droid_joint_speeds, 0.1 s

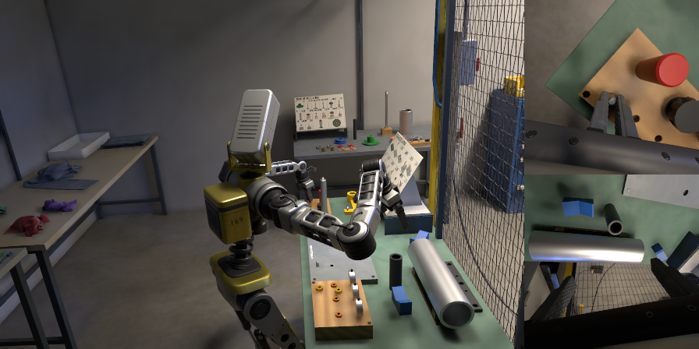R joints 100 83 -75 125 -91 91 -130, 392 -339 1099, 41 0 -91, 13 99 6, 110. L joints 57 49 -56 50 70 -69 -5, 563 478 828, 24 1 -97, 0 -100 -1, 11. Torso joints 423. Base. Camera -523 -1325 1775, 39 85 -35, 89 -45 -10

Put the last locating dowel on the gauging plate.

[-0.01, 0.00, -0.01, 0.01, -0.01, -0.02, 0.00, 0.00, 0.23, 0.24, -0.21, 0.38, 0.15, -0.22, 0.22, 1.00, 0.007, 0.000, 0.000, 0.00]
